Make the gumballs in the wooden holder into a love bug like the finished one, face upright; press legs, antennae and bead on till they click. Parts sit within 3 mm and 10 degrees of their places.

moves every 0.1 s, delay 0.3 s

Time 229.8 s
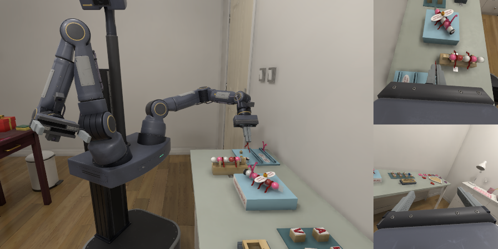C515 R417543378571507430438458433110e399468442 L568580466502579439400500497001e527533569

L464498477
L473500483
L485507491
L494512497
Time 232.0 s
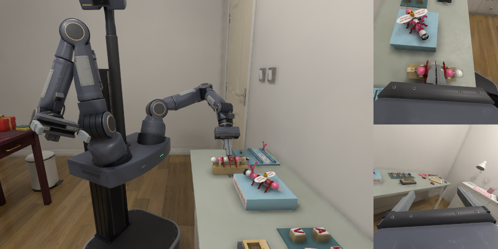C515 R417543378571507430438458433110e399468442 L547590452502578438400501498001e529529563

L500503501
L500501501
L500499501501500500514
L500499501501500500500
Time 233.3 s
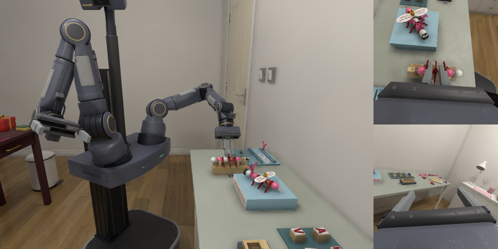C515 R417543378571507430438458433110e399468442 L547590452501579439400500498015e529529563

L521492523
L530498532
L534499537499500500503
L537500540
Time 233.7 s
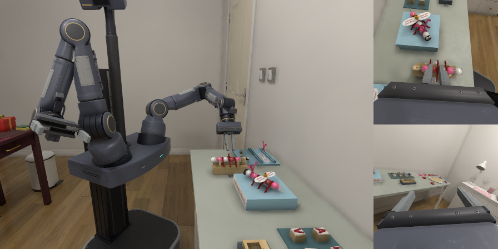C515 R417543378571507430438458433110e399468442 L552585458501579439400500498015e527530567

L537500540
L537500540500499500500
L537499539
L537499539
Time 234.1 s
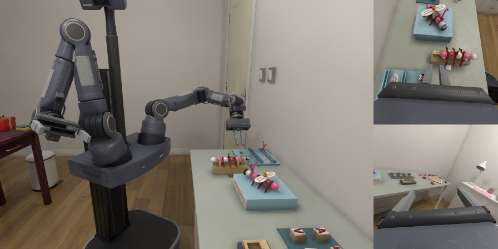C515 R417543378571507430438458433110e399468442 L568585474501579438400500498018e524536575

L538500540
L537500540499499499500
L538499541499499499503
L536499539
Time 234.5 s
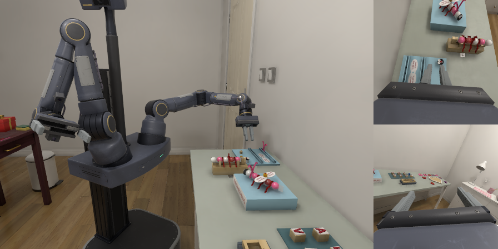C515 R417543378571507430438458433110e399468442 L584585490501578438400499497018e523541577

L537499538
L531500533
L523502526
L514508515
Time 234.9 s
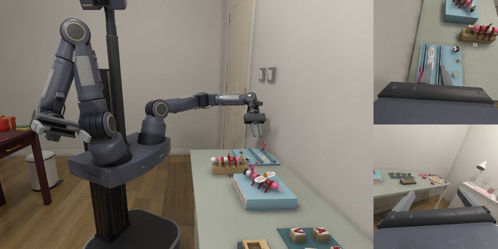C515 R417543378571507430438458433110e399468442 L600585508502578437400500497021e526545573

L506513505
L501511501
L499505500
hold
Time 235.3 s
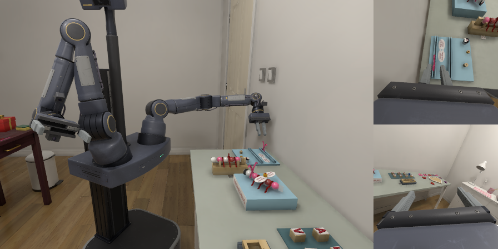C515 R417543378571507430438458433110e399468442 L607588515502578437400500497021e529547568

L499500499
hold
hold
L500504495
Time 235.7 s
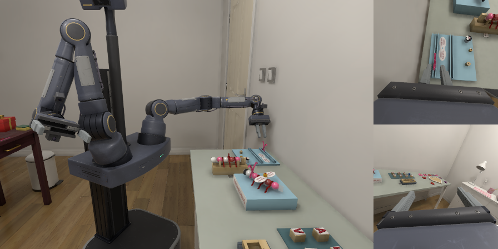C515 R417543378571507430438458433110e399468442 L607590515502578437400500497021e529548569

L501511490499499500500
L501517485
L501519484500499500500
L501516486
